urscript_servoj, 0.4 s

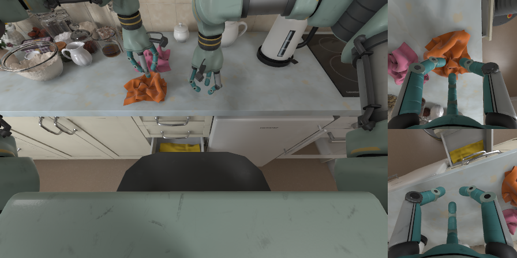R joints 106 19 -100 99 135 -100 66, 475 -41 1021, 0 0 -100, 74 67 0, 32, tips 0 -25 146, 21 12 147, -21 12 147. L joints 110 30 -110 86 -103 99 -143, 555 176 1031, 0 0 -100, -97 -26 0, 33, tips 0 24 147, 21 -12 147, -21 -12 147. Torso joints 369. Base. Head 0 60. Camera 94 1 1386, 50 0 -87, 0 -100 0
servoj([1.8523, 0.3272, -1.7490, 1.7278, 2.3555, -1.7402, 1.1593]) # right
rq_move(197) # right
set_thumb([0.000, -0.025, 0.146]) # right
set_index([0.021, 0.012, 0.147]) # right
set_middle([-0.021, 0.012, 0.147]) # right
servoj([1.9234, 0.5202, -1.9141, 1.4952, -1.7900, 1.7269, -2.5038]) # left
rq_move(196) # left
set_thumb([0.000, 0.024, 0.147]) # left
set_index([0.021, -0.012, 0.147]) # left
set_middle([-0.021, -0.012, 0.147]) # left
set_torso([0.369])
set_base([0.000, 0.000, 0.0000])
set_head([-0.0020, 1.0459])

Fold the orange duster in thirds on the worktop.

rq_move(196) # right
set_middle([-0.021, 0.012, 0.146]) # right
servoj([1.9074, 0.4986, -1.9061, 1.4600, -1.7958, 1.7304, -2.3756]) # left
rq_move(220) # left
set_thumb([0.000, 0.018, 0.145]) # left
set_index([0.013, -0.008, 0.144]) # left
set_middle([-0.013, -0.007, 0.144]) # left
set_base([0.000, 0.000, -0.0003])
